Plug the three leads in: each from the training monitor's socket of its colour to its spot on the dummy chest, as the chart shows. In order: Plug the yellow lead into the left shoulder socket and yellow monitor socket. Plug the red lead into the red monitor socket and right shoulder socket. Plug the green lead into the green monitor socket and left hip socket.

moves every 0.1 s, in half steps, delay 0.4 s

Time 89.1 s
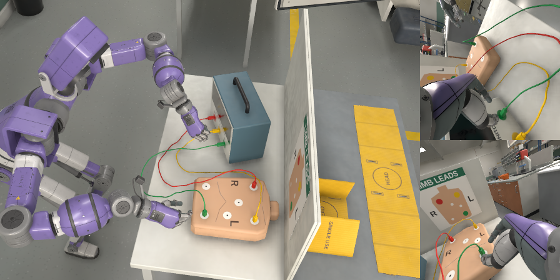C551 R489796423552562559575500433016t516525624i515569625m506543574r490541565e373769386 L504803511554576536474475593016t515475624i515431625m507456574r490460566e455763588

hold
hold
hold
hold
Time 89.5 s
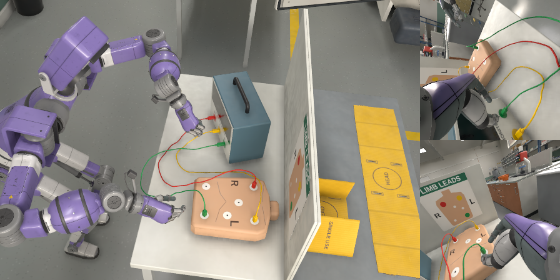C551 R486793423552561559575500434016t516525624i515569625m506543574r490541565e371768386 L501800512554576536474474593016t515475624i515431625m507456574r490460566e454761589

R501498502
hold
hold
hold
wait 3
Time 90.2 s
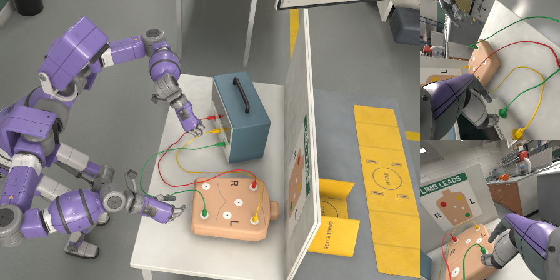C551 R486792423552561559575500434016t516525624i515569625m506543574r490541565e371768386 L502800512554576536474474593016t515475624i515431625m507456574r490460566e455761589

hold
hold
hold
hold
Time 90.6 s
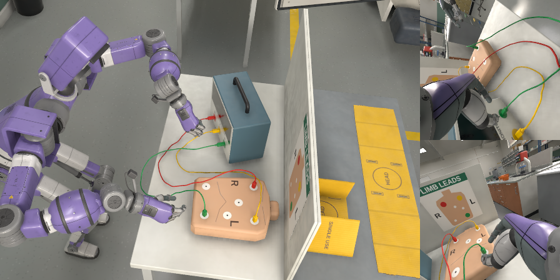C551 R486792423552561559575500434016t516525624i515569625m506543574r490541565e371768386 L501800512554576536474474593016t515475624i515431625m507456574r490460566e455761589

hold
hold
hold
hold
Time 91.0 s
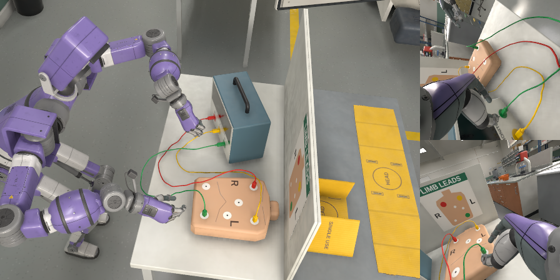C551 R486792423552561559575500434016t516525624i515569625m506543574r490541565e371768386 L501800512554576536474474593016t515475624i515431625m507456574r490460566e455761589

done
